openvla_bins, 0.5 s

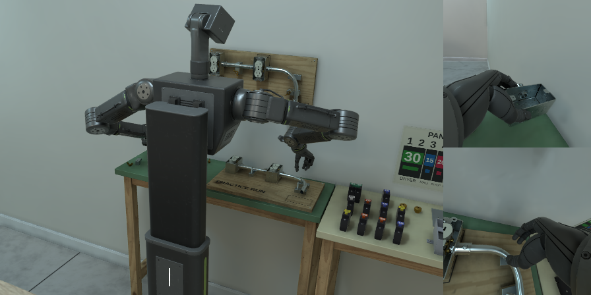R 349 91 1826, -10 91 41, 83 -15 54, 32, tips 12 17 104, 20 61 105, 5 61 105, -8 34 55, -18 33 50. L -338 -36 2111, 35 33 88, 88 19 -43, 44, tips 14 -10 105, 17 -67 105, 3 -67 105, -11 -66 102, -24 -63 92. Base. Camera 1717, 3 -93 -36

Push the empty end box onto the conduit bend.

128 134 130 128 128 128 100 128 128 128 128 128 128 128 128 128 128 128 128 128 128 128 199 127 70 127 169 146 94 127 128 128 128 128 128 128 128 128 128 128 128 129 128 128 128 128 128
